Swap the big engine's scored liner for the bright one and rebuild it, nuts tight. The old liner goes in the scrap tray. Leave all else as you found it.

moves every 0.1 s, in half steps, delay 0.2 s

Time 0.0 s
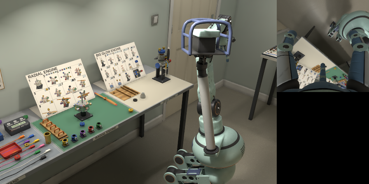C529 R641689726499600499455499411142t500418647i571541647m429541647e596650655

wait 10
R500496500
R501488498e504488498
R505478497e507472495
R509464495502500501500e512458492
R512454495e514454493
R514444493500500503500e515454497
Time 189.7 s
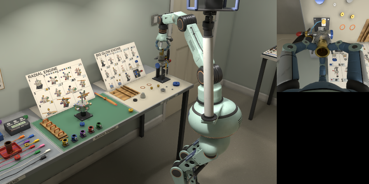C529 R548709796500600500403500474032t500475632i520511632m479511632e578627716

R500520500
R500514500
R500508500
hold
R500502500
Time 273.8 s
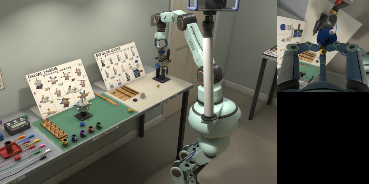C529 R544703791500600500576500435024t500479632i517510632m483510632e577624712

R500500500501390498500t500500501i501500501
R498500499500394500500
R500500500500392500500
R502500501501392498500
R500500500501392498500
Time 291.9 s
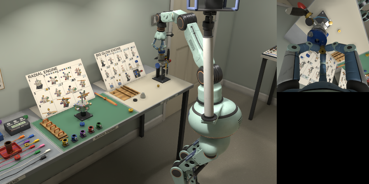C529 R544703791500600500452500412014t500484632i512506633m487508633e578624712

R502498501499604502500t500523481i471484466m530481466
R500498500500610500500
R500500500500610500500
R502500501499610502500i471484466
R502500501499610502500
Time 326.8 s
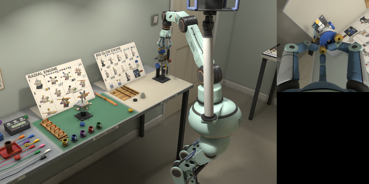C529 R553702800495600495404497528028t500478632i520511632m481511633e582630720

R500500500506396502500
R500500500506396505500
R500500500505396504500
R500500500506402502500
R500500500503440503500
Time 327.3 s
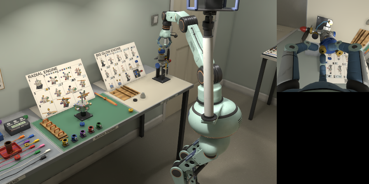C529 R553702800495600495423493436028t500478632i520511632m481511633e582630720

R500500500502478501500
hold
hold
R500500500500502500500t500505500i496498500m504498500
R500500500500504500500
R500500500500508500500i496498500m505498500
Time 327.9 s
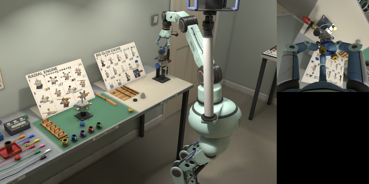C529 R553702800495600495443493418028t500478632i520511632m481511633e582630720

R500500500498510499500t500504500i496498500m505498500
R500500500498516499500i496498500m505497500
R500500500498528499500t500499500i496498500m500500499
R501500498498548499500t500504497i494497496m507496495
R500500500497566497500t500514490i482490485m519488483
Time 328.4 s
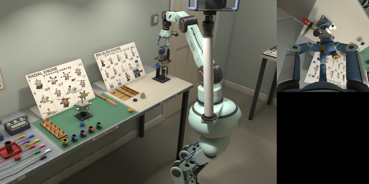C529 R553702800495600495434493425017t500484633i514508633m486509634e582630720

R500500500495584496500t500521483i475486474m527483472
R500500500494598498500t500523481i472485469m529481467
R500500500494606498500
R500500500494606495500
R500500500494606495500
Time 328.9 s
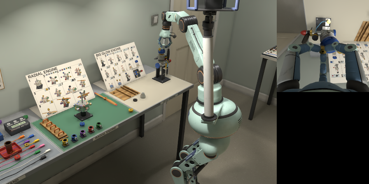C529 R553703800495600495401494489014t500485632i513507632m487509632e582630720

R500500500494606498500
R500500500494606498500
R503500500493604496500
R503500500493604496500
R503500500493608496500
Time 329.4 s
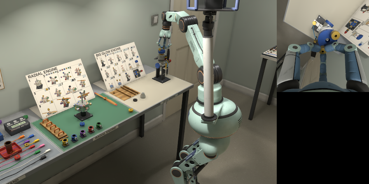C529 R552703800495600496437500577014t500485632i513506632m487509632e582630720

R501500498494606498500
R501500498494608498500
R501500498493608496500t500523479m529481468
R501500498493606496500
R501500498493604496500
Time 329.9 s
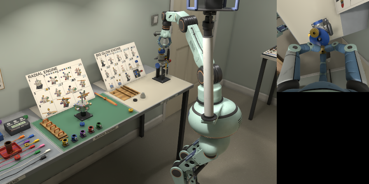C529 R552703800495600496531505595014t500485633i513506632m487508632e582630720

R503500497494606498500
R503500497494606498500
R500500497493606496500
R500500497493606496500
R500500497494606498500
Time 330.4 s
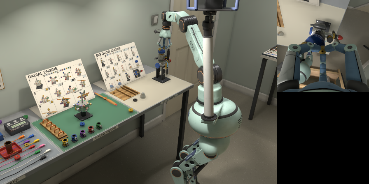C529 R553703800496600496597505526014t500485633i513506631m487508632e582630720

R500500497494606498500
R500500497494606498500
R500500497494606498500t500523478i472486470
R500500497494600498500
R498500499497562497500
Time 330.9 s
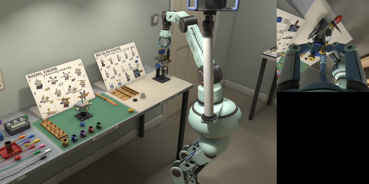C529 R553703800495600495574500433014t500485632i513507631m487508633e582630720

R498500499498522499500
Rt500522481i473486473m528481469
Rt500522480i473486472m528481468
Rt500518485i477488479m524484476
R498500499499498502500t500507495i491495494m510493493
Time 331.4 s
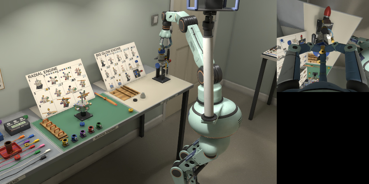C529 R553703800496600496544498410014t500485632i513507631m487508633e582630720

R498500499499494502500t500499500i501500500m499500500
R498500499502482501500t500497500i502502500m498502500
R500500500502464501500t500495500i504503500m496503500
R500500500503436503500t500493499i506504500m494504499
R500500500505410504500t500495500m496502500
R500500500505400504500t500498500i503502501m498501500
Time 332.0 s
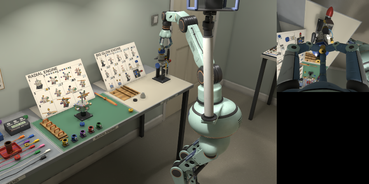C529 R553703800495600495562499421022t500481632i516509632m484510633e582630720

R500500500505398504500i500501501
R500500500506398505500
R500500500506396505500t500501500
R500500500505396504500
R500500500505396504500
